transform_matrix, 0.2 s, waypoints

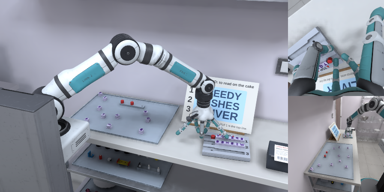R 486 -510 63, 0 -2 -100, 99 17 0, 32, tips 0 -24 146, 110 -36 132, 14 20 147, -14 20 146, -113 -37 129. Base. Camera -716 -707 860, 83 34 -45, 37 -93 -2
matrix: -0.171 0.985 0.003 0.486 0.985 0.171 -0.016 -0.510 -0.016 0.000 -1.000 0.063; gripper: 0.032; thumb: 0.000 -0.024 0.146; index: 0.110 -0.036 0.132; middle: 0.014 0.020 0.147; ring: -0.014 0.020 0.146; little: -0.113 -0.037 0.129
base: 0.000 0.000 0.000

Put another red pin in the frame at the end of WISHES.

matrix: -0.197 0.980 0.005 0.515 0.980 0.197 -0.027 -0.451 -0.027 0.000 -1.000 0.063; thumb: 0.000 -0.023 0.146; index: 0.112 -0.037 0.130; ring: -0.015 0.020 0.146
